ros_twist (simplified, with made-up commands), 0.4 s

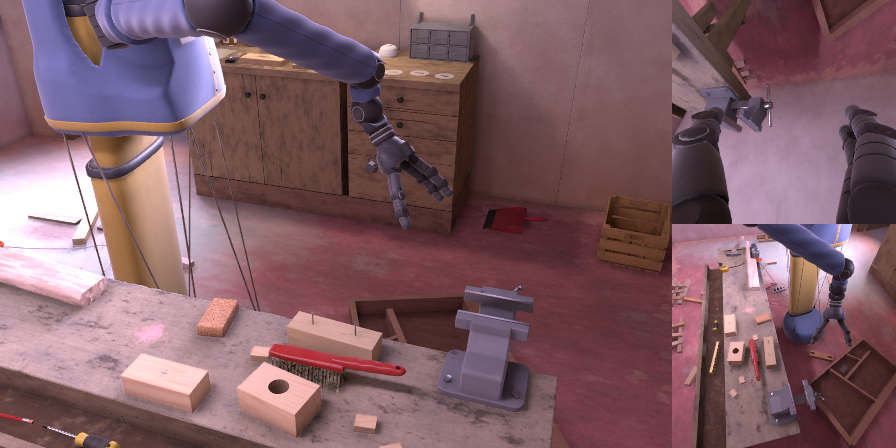R 852 -345 1087, 57 -25 -78, 39 92 -1, 152, tips 0 -92 177, 15 90 178, -15 90 178. Camera 961 -1671 1775, -21 85 -49, 97 22 -3

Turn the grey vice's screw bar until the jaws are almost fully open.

twist: {linear: {x: 0.113, y: -0.156, z: -0.113}, angular: {x: -0.25, y: -0.25, z: -0.44}}
gripper: {position: 0.152}
thumb: {thumb_x: 0.000, thumb_y: 0.000, thumb_z: 0.000}
index: {index_x: 0.000, index_y: 0.000, index_z: 0.000}
middle: {middle_x: 0.000, middle_y: 0.000, middle_z: 0.000}
